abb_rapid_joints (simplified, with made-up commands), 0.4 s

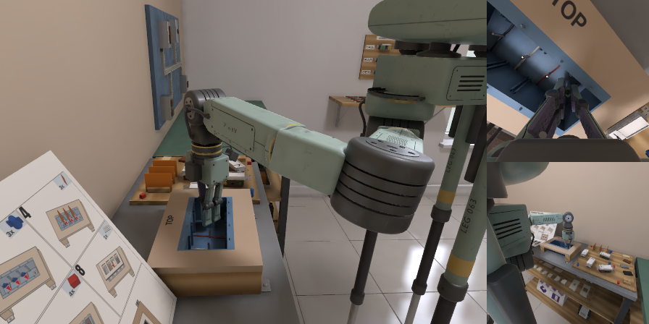R joints -54 96 81 122 80 94 80, 627 -50 37, 0 0 -100, 53 -85 0, 8. Torso joints 590. Base. Camera 700 553 405, -23 -90 -37, -97 23 2
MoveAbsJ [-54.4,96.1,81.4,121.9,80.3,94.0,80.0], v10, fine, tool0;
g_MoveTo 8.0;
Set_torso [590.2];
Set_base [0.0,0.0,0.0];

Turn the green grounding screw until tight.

MoveAbsJ [-52.7,93.1,79.8,121.5,81.9,97.3,135.5], v30, fine, tool0;
g_MoveTo 7.6;
Set_base [0.0,0.1,0.0];
